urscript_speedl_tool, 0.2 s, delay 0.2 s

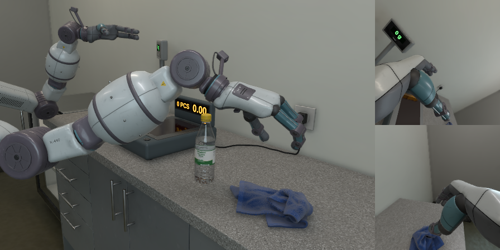R 213 218 693, 55 80 25, 62 -18 -76, 70, tips 21 13 153, 30 103 155, 6 104 154. L -275 -2 1382, 70 10 -70, -71 0 -71, 119, tips 21 13 152, 30 -130 154, 6 -130 154. Camera 446, 0 27 96, 100 -2 0

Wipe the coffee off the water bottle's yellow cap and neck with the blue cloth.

speedl(in_tool([-0.001, -0.006, -0.061, 0.00, 0.00, 0.00]), a=5) # right
rq_move(105) # right
set_thumb([0.000, 0.000, 0.000]) # right
set_index([0.000, 0.000, 0.000]) # right
set_middle([0.000, 0.000, 0.000]) # right
speedl(in_tool([0.000, 0.000, 0.000, 0.00, 0.00, 0.00]), a=5) # left
rq_move(0) # left
set_thumb([0.000, 0.000, 0.000]) # left
set_index([0.000, 0.000, 0.000]) # left
set_middle([0.000, 0.000, 0.000]) # left
